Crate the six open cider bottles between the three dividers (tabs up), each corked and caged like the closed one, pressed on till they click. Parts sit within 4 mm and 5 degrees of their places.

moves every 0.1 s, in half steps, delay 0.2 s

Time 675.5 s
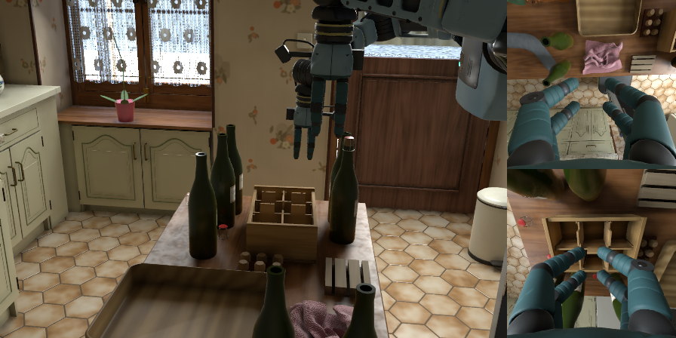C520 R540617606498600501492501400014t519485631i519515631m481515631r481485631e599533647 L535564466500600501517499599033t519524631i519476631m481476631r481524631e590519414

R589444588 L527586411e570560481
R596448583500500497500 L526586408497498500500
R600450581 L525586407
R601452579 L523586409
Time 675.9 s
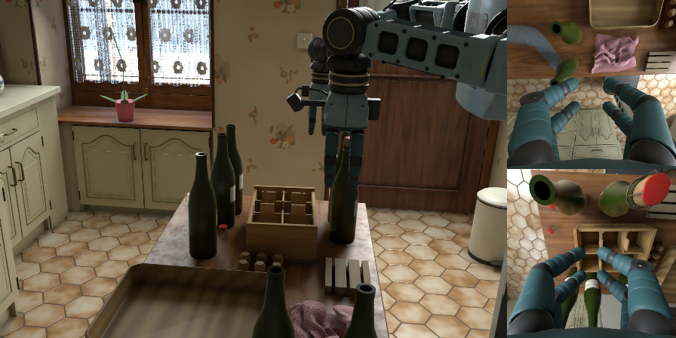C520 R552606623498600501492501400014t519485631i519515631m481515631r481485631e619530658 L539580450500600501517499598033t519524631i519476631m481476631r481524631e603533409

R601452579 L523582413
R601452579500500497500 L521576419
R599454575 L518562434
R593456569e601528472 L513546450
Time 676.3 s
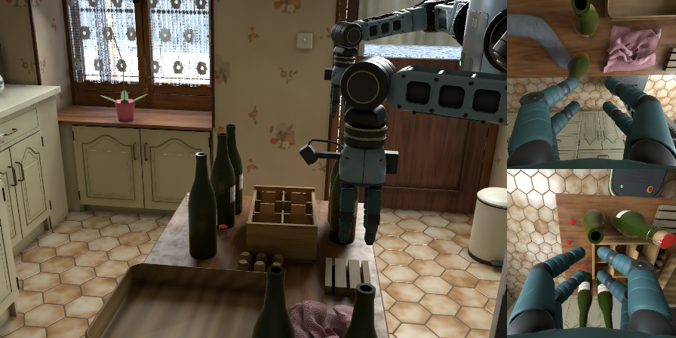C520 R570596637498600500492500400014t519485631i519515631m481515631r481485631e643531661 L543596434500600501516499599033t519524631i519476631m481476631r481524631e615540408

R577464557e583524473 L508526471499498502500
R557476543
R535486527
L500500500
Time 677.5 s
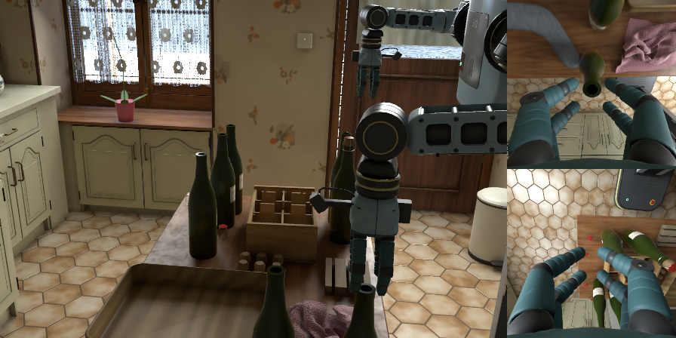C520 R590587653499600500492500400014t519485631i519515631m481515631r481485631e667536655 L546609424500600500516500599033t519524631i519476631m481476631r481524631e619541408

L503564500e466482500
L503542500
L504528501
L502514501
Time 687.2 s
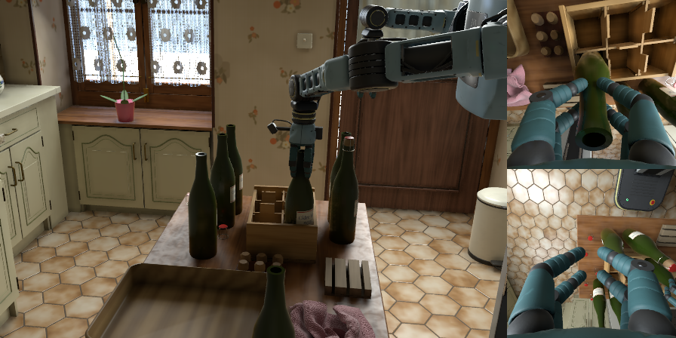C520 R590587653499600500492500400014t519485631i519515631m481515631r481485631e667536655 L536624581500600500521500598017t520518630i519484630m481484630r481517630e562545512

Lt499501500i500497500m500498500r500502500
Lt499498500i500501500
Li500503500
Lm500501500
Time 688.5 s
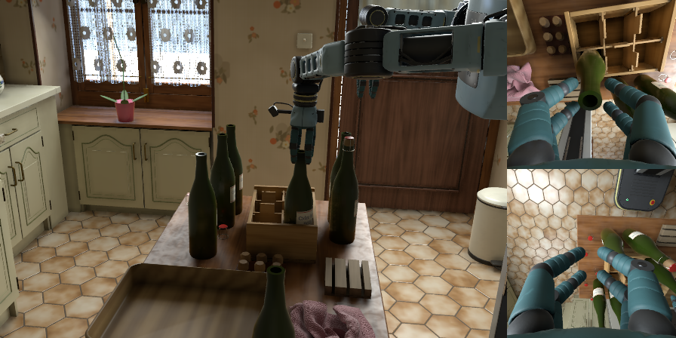C520 R590587653499600500492500400014t519485631i519515631m481515631r481485631e667536655 L536611581500600500521500598033t518524631i519475631m481475631r481525631e559539509

L502438497
L502464497
hold
L502494497
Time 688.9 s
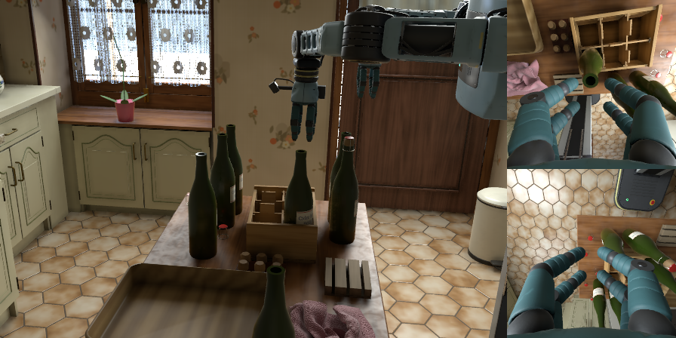C520 R590587653499600500492500400014t519485631i519515631m481515631r481485631e667536655 L536597581500600500521500598033t518524631i519475631m481475631r481525631e557531507

hold
hold
hold
B507498500
B519494500
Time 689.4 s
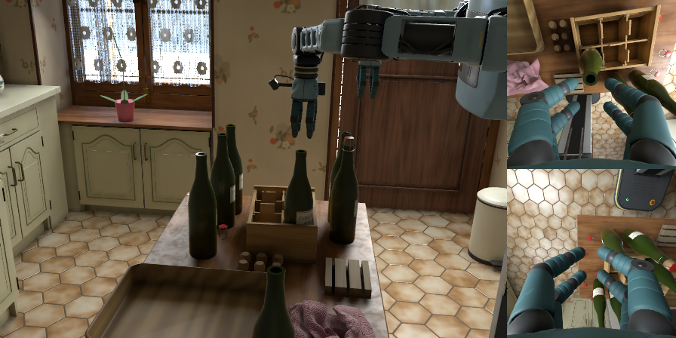C520 R590587653499600500492500400014t519485631i519515631m481515631r481485631e667536655 L536596581500600500521500598033t518524631i519475631m481475631r481525631e557530507

B531489500
B540486500
B544485500
B543485500
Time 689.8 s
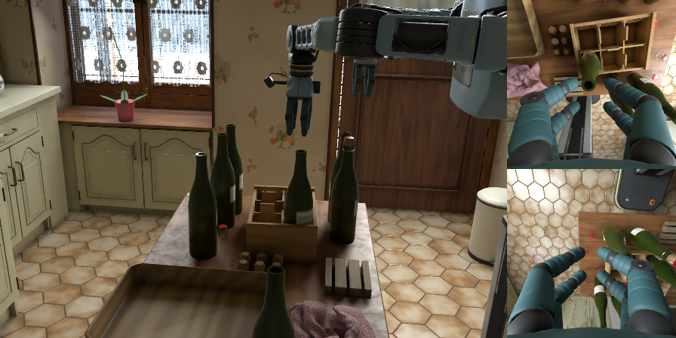C520 R585586656499600500492500400014t519485631i519515631m481515631r481485631e660536658 L531595584499600501521500598033t518524631i519475631m481475631r481525631e550530511

L502498494 B538487500
B529491500
B516495500
R510494493500500500500
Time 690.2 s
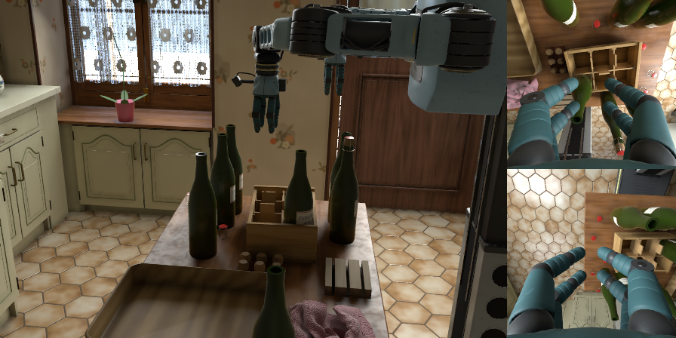C520 R565588667500600500492500400014t519485631i519515631m481515631r481485631e643536668 L511597595501600500521500598033t518524631i519475631m481475631r481525631e533530521

hold
hold
hold
hold
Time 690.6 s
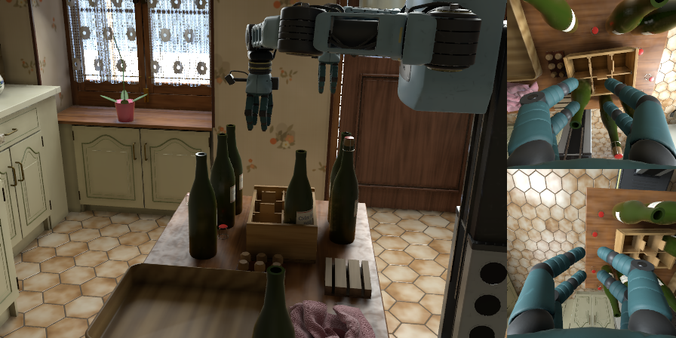C520 R563587668500600500492500400014t519485631i519515631m481515631r481485631e640536670 L509596596500600500521500598033t518524631i519475631m481475631r481525631e529530522

hold
hold
hold
hold
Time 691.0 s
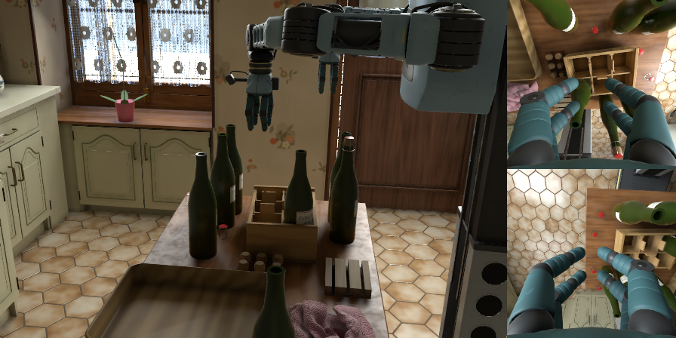C520 R562587669500600500492500400014t519485631i519515631m481515631r481485631e639536670 L508597596500600500521500598033t518524631i519475631m481475631r481525631e529530523

hold
hold
R500500497
R501498498 L503494490
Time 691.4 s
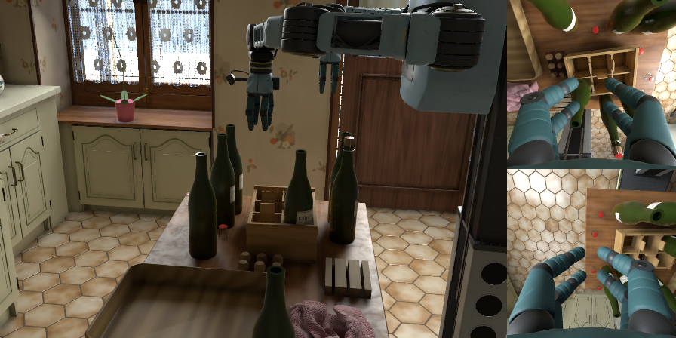C520 R563587668500600500492500400014t519485631i519515631m481515631r481485631e639536670 L509596596500600500521500598033t518524631i519475631m481475631r481525631e529530523

R502498497 L503484472
L504480446
L503486416
L503496392
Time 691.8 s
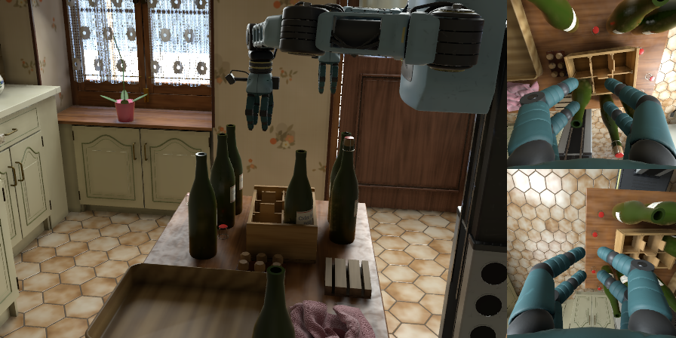C520 R562587669500600500492500400014t519485631i519515631m481515631r481485631e639536670 L509595595500600500521500598033t518524631i519475631m481475631r481525631e528530521

L503502375498498499500
L505504366
L506506364498498499500
L507506363
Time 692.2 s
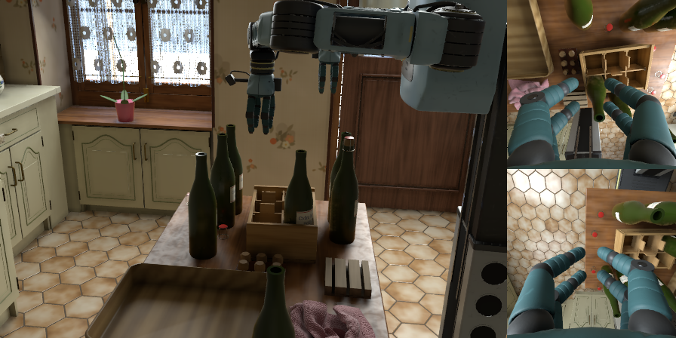C520 R562587668500600500492500400014t519485631i519515631m481515631r481485631e639536670 L509594578499600501521499598033t518524631i519475631m481475631r481525631e523527503

L506506364
L504506363498498499500
L504506363
L504506363
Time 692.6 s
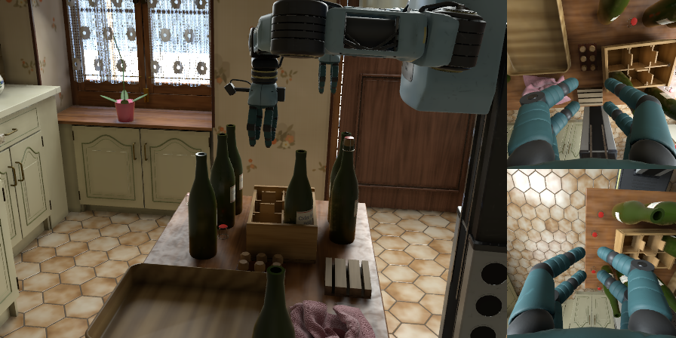C520 R562587668500600500492500400014t519485631i519515631m481515631r481485631e639536670 L509595554499600501520499598033t518524631i519475631m481475631r481525631e523525479

L506506364e555496389
L507506363498498499500
L506506364
L504506363
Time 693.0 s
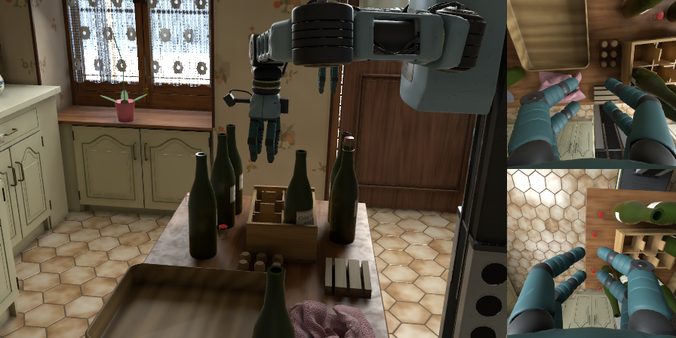C520 R562587668500600500492500400014t519485631i519515631m481515631r481485631e639536670 L510596530499600501519499598033t518524631i519475631m481475631r481525631e531525457

L504508363
L504508363498498499500
L504508363
L506506364
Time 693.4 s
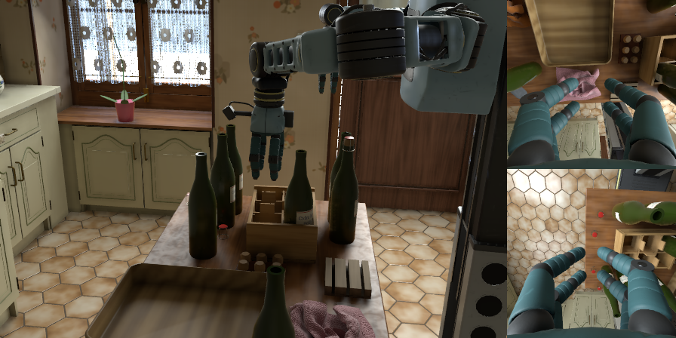C520 R562587668500600500492500400014t519485631i519515631m481515631r481485631e639536670 L511597506499600501518499598033t518524631i519475631m481475631r481525631e546527439

L506506364
L504506363
L504506363498498499500
L504506363
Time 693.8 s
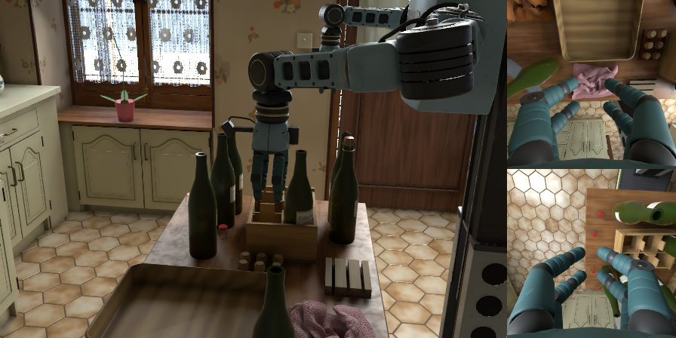C520 R562587668500600500492500400014t519485631i519515631m481515631r481485631e639536670 L511598482500600501517499598033t518524631i519475631m481475631r481525631e564530427

L507508363
L506510367e562512493
L506514374497498500500e548514495
L504520395e531510498
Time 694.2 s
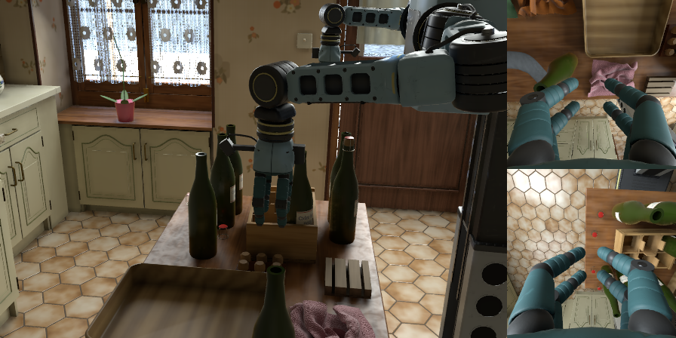C520 R562587668500600500492500400014t519485631i519515631m481515631r481485631e639536670 L512599458500600501516499599033t518524631i519475631m481475631r481525631e579532423

L505530425e516504499
L504530456e504502501
L502520480
hold
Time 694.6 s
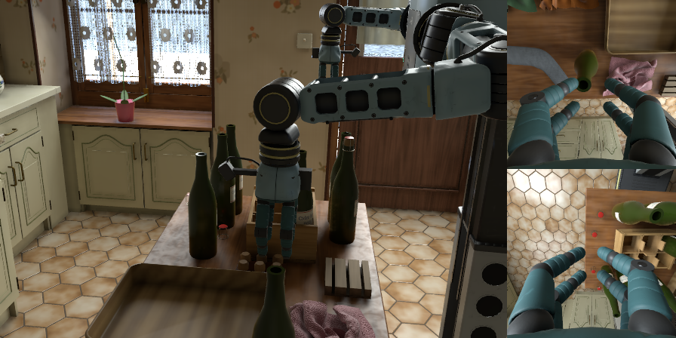C520 R562587668500600500492500400014t519485631i519515631m481515631r481485631e639536670 L513603439500600501516499599033t518524631i519475631m481475631r481525631e586534423

hold
hold
hold
hold
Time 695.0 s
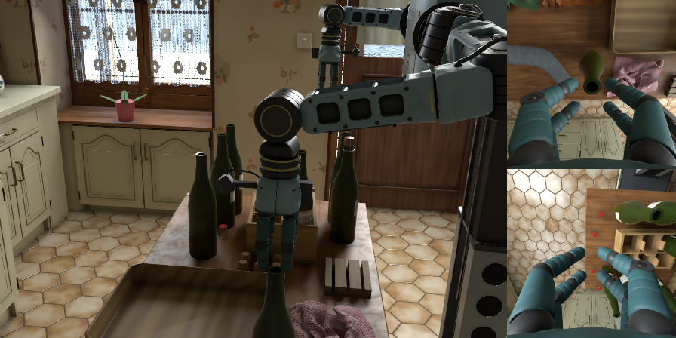C520 R562587668500600500492500400014t519485631i519515631m481515631r481485631e639535670 L513606437500600500516500599033t518524631i519475631m481475631r481525631e586534423

L502500501
L500500503
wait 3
L503522500
L502546501
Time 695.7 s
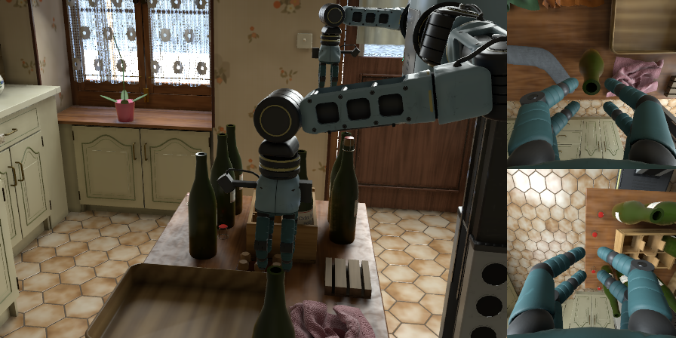C520 R562587668500600500492500400014t519485631i519515631m481515631r481485631e639535670 L513606437500600500516500599033t518524631i519475631m481475631r481525631e586534423

L503572500
L503584500
L503578500
L503562500
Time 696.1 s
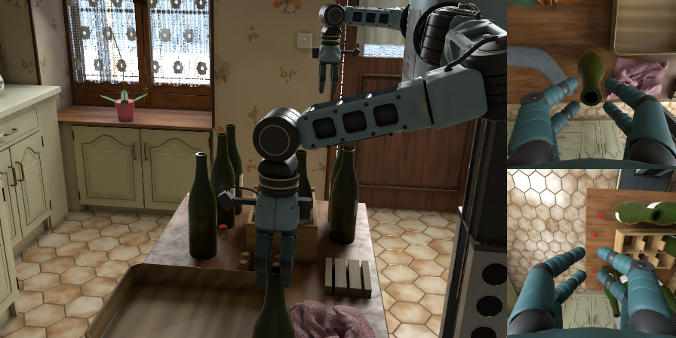C520 R562587668500600500492500400014t519485631i519515631m481515631r481485631e639535670 L513615437500600500516500599033t518524631i519475631m481475631r481525631e584534423

L503542500
L503526500
L502514501
hold
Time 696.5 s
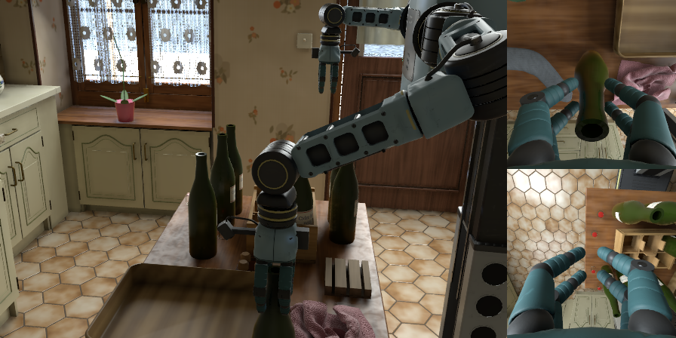C520 R562587668500600500492500400014t519485631i519515631m481515631r481485631e639535670 L512626437500600500516500599033t518524631i519475631m481475631r481525631e578534424

L503500500
Lt500495500i500505500m500504500r500496500
hold
Lt500495500i500505500m500504500r500496500
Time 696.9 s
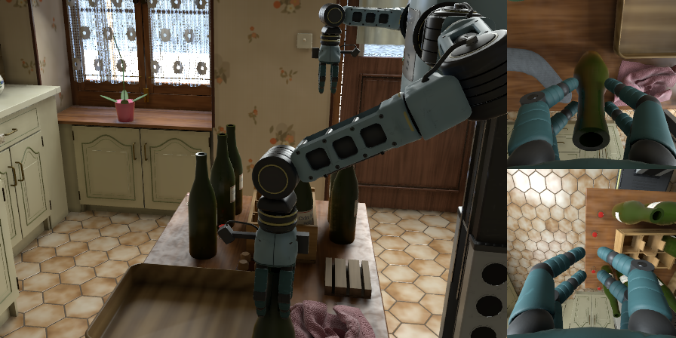C520 R562587668500600500492500400014t519485631i519515631m481515631r481485631e639535670 L513627437500600500516500599033t518524631i519475631m481476631r481525631e577534424

Lt500495500i500505500m500504500r500496500
Lt500495500i500505500m500504500r500496500
Lt500495500i500505500m500504500r500496500
Lt501500500i500505500m500504500r500496500
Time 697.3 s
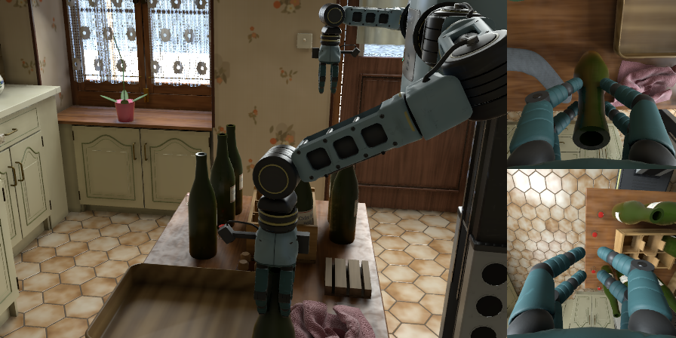C520 R562587668500600500492500400014t519485631i519515631m481515631r481485631e639535670 L513627437500600500516500599020t518517631i519482631m481481631r481520631e578534424

Lt500501500i500501500m500504500r500496500
Lm500504500r500496500
Li500499499m500499500r500496500
Lt500495498i500508497m500505498r500495498
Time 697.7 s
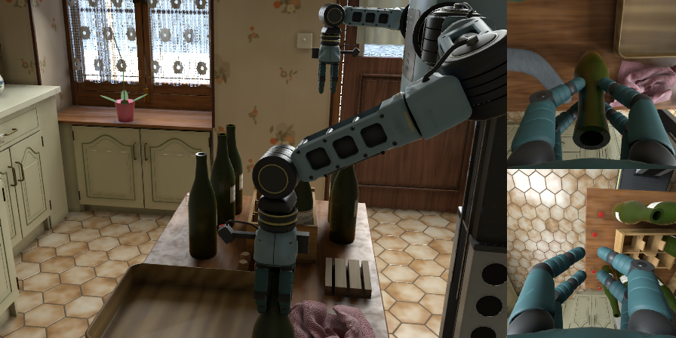C520 R562587668500600500492500400014t519485631i519515631m481515631r481485631e639535670 L512627437500600500516500599017t519517631i519484632m481484631r481516631e578534424

Lt500486494i500521491m500518492r500483492
Lt500479490i500532483m500530483r500473484
Lt500479490i500533481m500530482r500470482
Lt499483492i500529484m500525486r500474486
Lt499488495i500523488m500519490r500480490
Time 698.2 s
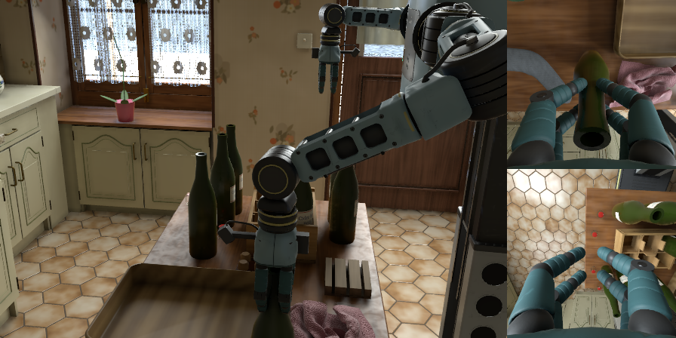C520 R562587668500600500492500400014t519485631i519515631m481515631r481485631e639535670 L512627437500600500516500599010t519513629i519487630m481489629r481512630e578534424

hold
hold
L502484501t499487494i500525487m500520489r500479489
L503466500
L502438501500500500500t499485493i500527485m500523487r500476487
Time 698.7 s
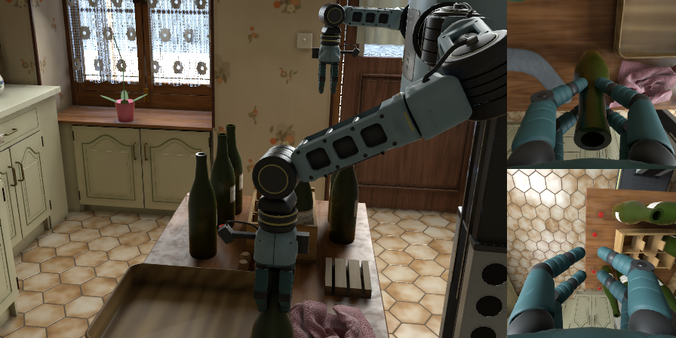C520 R562587668500600500492500400014t519485631i519515631m481515631r481485631e639535670 L512627437500600500516500599009t520512629i519487630m481490629r481511629e578534424

L502414504t499483491i500530482m500526484r500473484e535504496
L503398507t499482490i500531480m500527483r500472482
L503380510
L502386521t498482491
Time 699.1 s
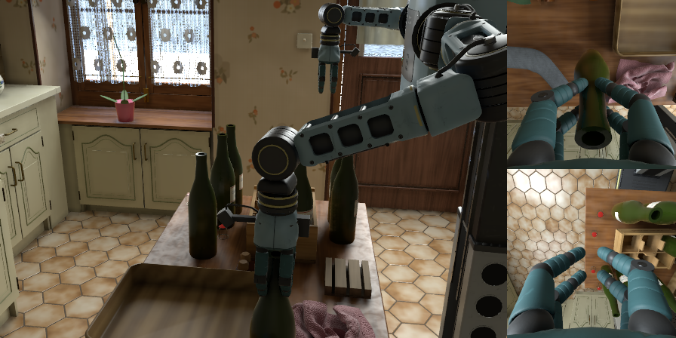C520 R562587667500600500492500400014t519485631i519515631m481515631r481485631e639536670 L512618436500600500515500599008t520512629i519488630m481491629r481511630e582534423

L502400536
L503420558500502500500
L503432578
L503444603
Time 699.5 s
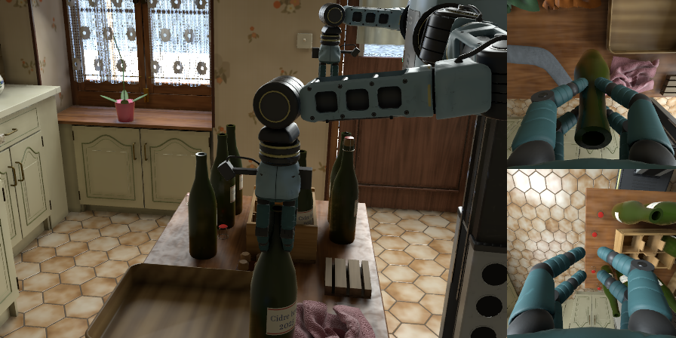C520 R562587668500600500492500400014t519485631i519515631m481515631r481485631e639536670 L513600440500600500515500599007t520511629i519488630m481491629r481511629e586534423

L504456621
L505466631500502500500
L505472634
L506476637
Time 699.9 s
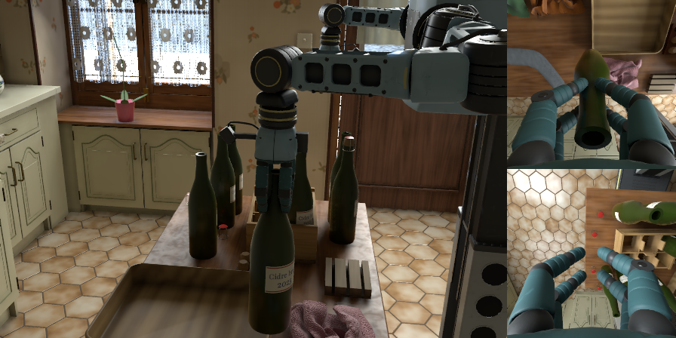C520 R562587668500600500492500400014t519485631i519515631m481515631r481485631e639536670 L512592458500600499516501599007t520511629i519488630m481491629r481511629e582533423

L507476635e412480530
Re499494502 L507476635e403472539
L507476635502502501500e400466551
L506476637
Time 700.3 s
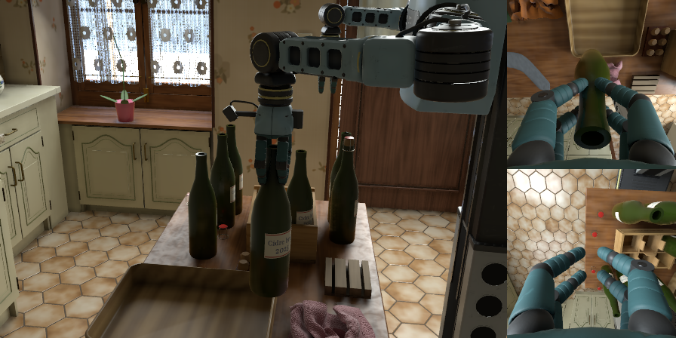C520 R562587668500600500492500400014t519485631i519515631m481515631r481485631e639535670 L513589485501600499517501599007t520511629i519488630m481491629r481511629e563529428

L505476634502502501500
L505476634
L507476635
L506476637
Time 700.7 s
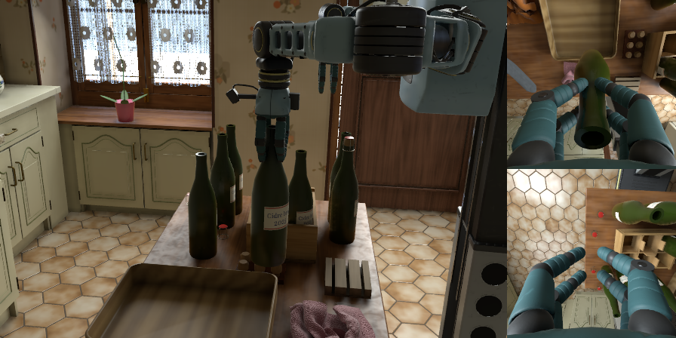C520 R562587668500600500492500400014t519485631i519515631m481515631r481485631e639536670 L513587506500600499518501598007t520511629i519488630m481491629r481511629e549524437

L506476637502502501500
L506476637
L505476634
L505476634e456486623
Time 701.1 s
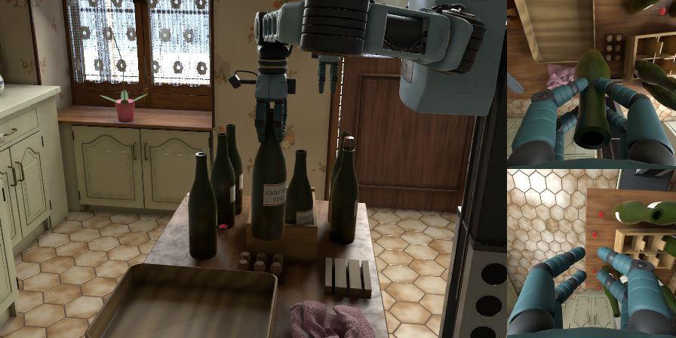C520 R562587668500600500492500400014t519485631i519515631m481515631r481485631e639536670 L513584530500600499519501598007t520511629i519488630m481491629r481511629e533521455

L505476634504502501500e467490626
L505478634e477494629
L505482631e489496630
L506490622e498504624
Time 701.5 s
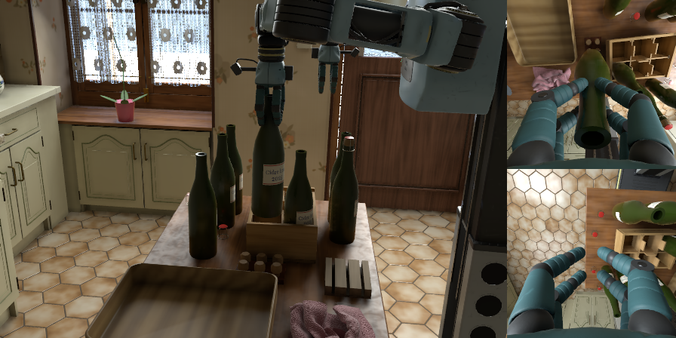C520 R562587668500600500492500400014t519485631i519515631m481515631r481485631e639535670 L514582555501600499520501598007t520511629i519488630m481491629r481511629e524519477

L505502607502502501500e505510610
L504518584e509514587
L503530561
L502536536
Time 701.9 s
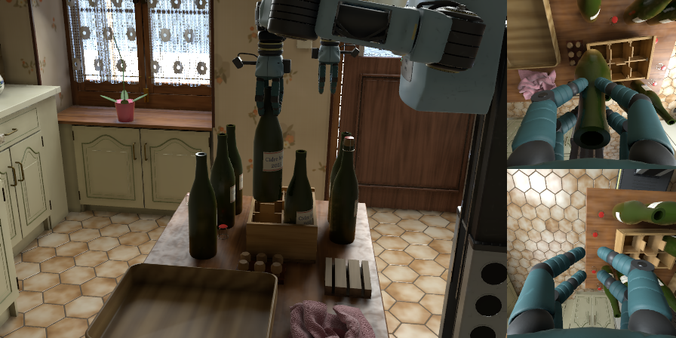C520 R562587669500600500492500400014t519485631i519515631m481515631r481485631e639535670 L514583578501600499521501598007t520511629i519488630m481491629r481511629e523520502

L501534516
L502520504
hold
hold
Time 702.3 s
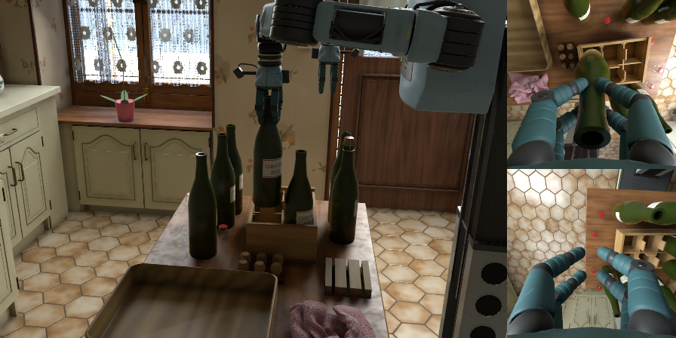C520 R562587668500600500492500400014t519485631i519515631m481515631r481485631e639535670 L514590583501600499521501598007t520511629i519488630m481491629r481511629e524523508

L502492497
hold
hold
L502490497
L503490495
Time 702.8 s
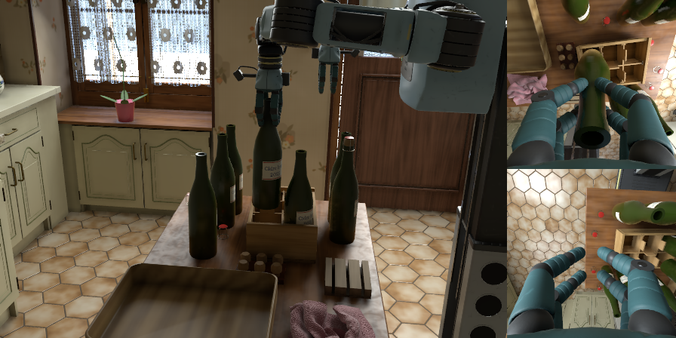C520 R562587668500600500492500400014t519485631i519515631m481515631r481485631e639535670 L514591583501600500521500598007t520511629i519488630m481491629r481511629e524524508

L503488495
hold
hold
hold
L505510493
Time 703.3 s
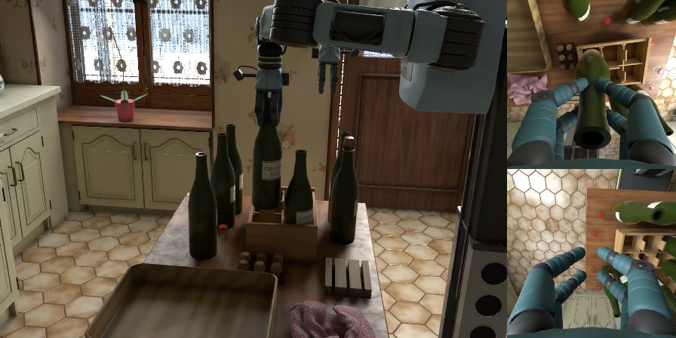C520 R562587668500600500492500400014t519485631i519515631m481515631r481485631e639535670 L514591583501600500521500598007t520511629i519488630m481491629r481511629e524524508

L506530492498500499500
L506556492
L503572495
L502586497
L502590497
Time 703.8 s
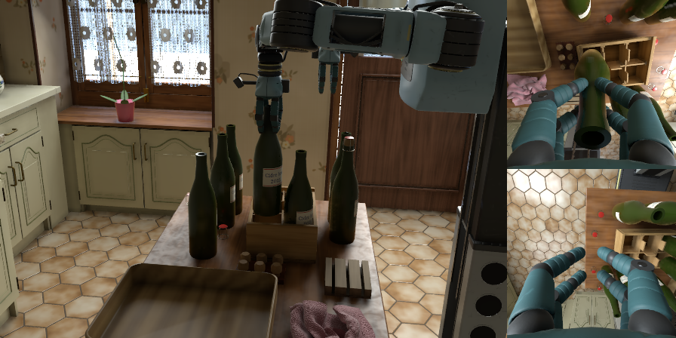C520 R562587668500600500492500400014t519485631i519515631m481515631r481485631e639535670 L514597583501600499521501598007t520511629i519488630m481491629r481511629e524527508

L502582497
L505568496
L504548498
L502532497502500501500
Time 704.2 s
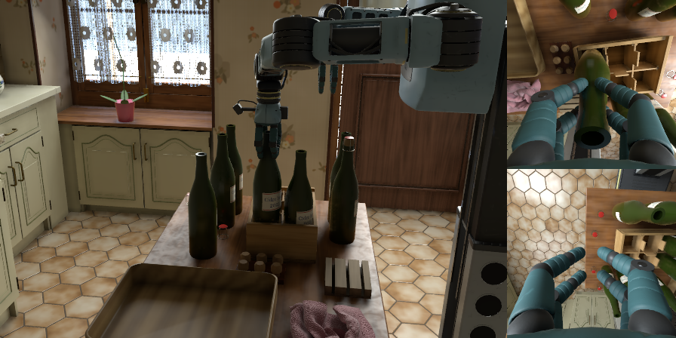C520 R562587668500600500492500400014t519485631i519515631m481515631r481485631e639535670 L514614583502600498521501598007t520511629i519488630m481491629r481511629e525536511

L504518498
L502510497
hold
L502494497
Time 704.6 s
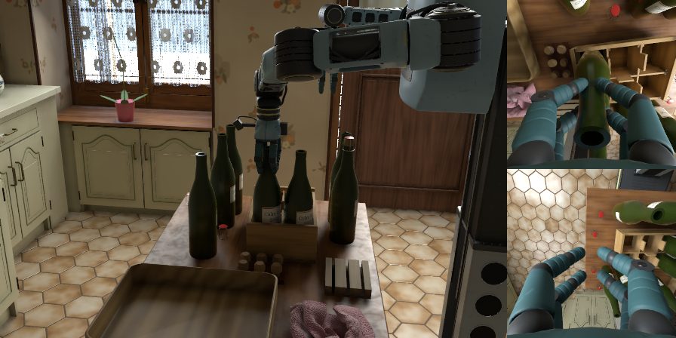C520 R562587668500600500492500400014t519485631i519515631m481515631r481485631e639535670 L514624583501600499521501598007t520511629i519488630m481491629r481511629e526541512

hold
hold
L502500497t499491496i500517492m500514493r500485493
Lt500501500i500501500m500501500r500501500
Lt500502500i500498500m500498500r500502500
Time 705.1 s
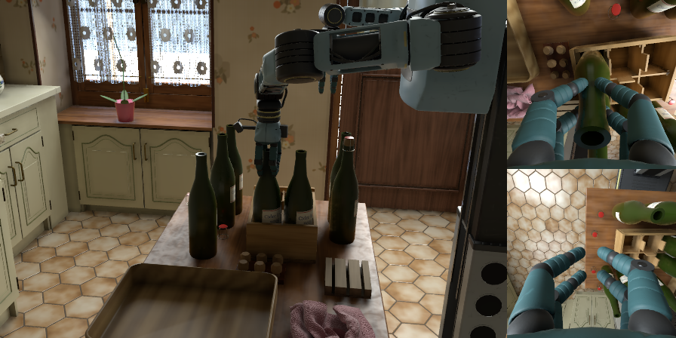C520 R562587668500600500492500400014t519485631i519515631m481515631r481485631e639535670 L514624582501600499521501598007t520511629i519488630m481491629r481511629e526541512

Lt500504500i500496500m500496500r500504500
L503500500t499509501i500490500m500488501r500509501
Lt499512502i500488500m500485501r500512501
Lt498510502i500489500m500485501r500511501
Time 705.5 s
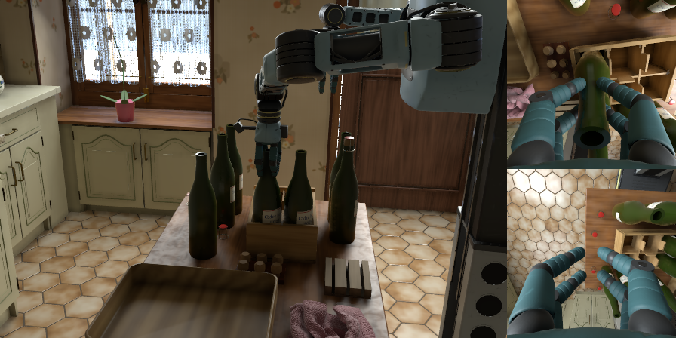C520 R562587668500600500492500400014t519485631i519515631m481515631r481485631e639535670 L514624582501600499521501598014t520515629i519484631m481488629r481514630e526541512

Lt499504501i500496500m500493501r500505501
Lt499500500i500501500m500499500
Li500502500m500501500
hold
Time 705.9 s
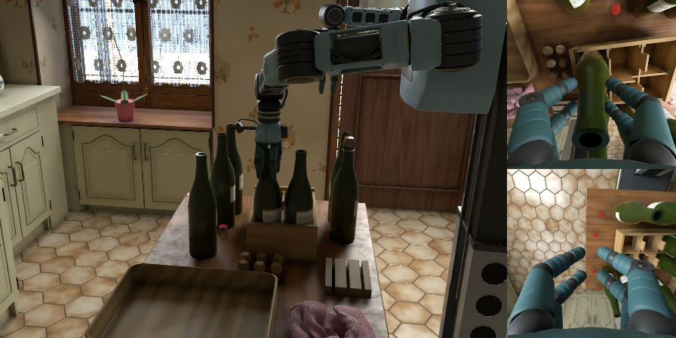C520 R562587668500600500492500400014t519485631i519515631m481515631r481485631e639535670 L514625583501600499521501598035t519525631i519474631m481474631r481525631e526541512

hold
R490490490t500491500i500509500m500509500r500490500 L502474497
R473486483 L502448497
R449490468 L501418496
R427502458500498500500r500497500 L501404496
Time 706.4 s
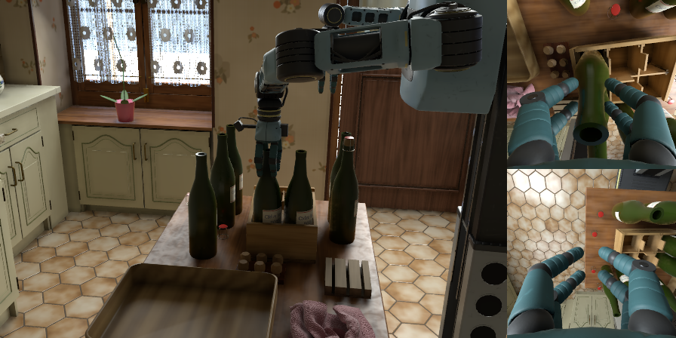C520 R561586668500600500492500400023t519480631i519519631m481519631r481481631e639535670 L515622583501600499521501598033t518524631i519476631m481475631r481525631e526541512

R410512448 L501404488
R399518442 L503416478
R395520440502498501500 L504434449
R394520439 L506450419
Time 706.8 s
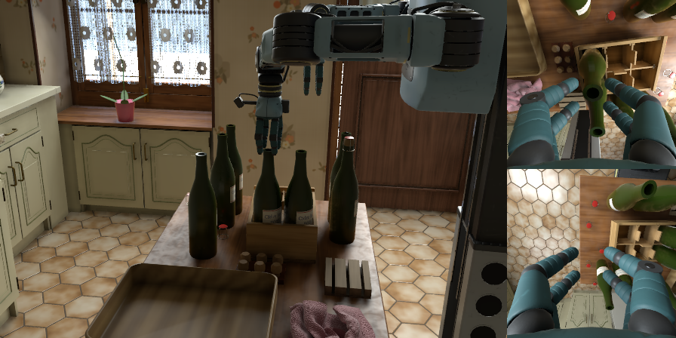C520 R548587661501600500493500400032t519476631i519524631m481524631r481476631e625532675 L514606582501600499521500598033t518524631i519476631m481475631r481525631e524533509

R394520439500498503500 L508466393
R392520438499498502500e377480479 L509476377
R394520439 L511484370e507476380
R393518441500498503500 L511488368
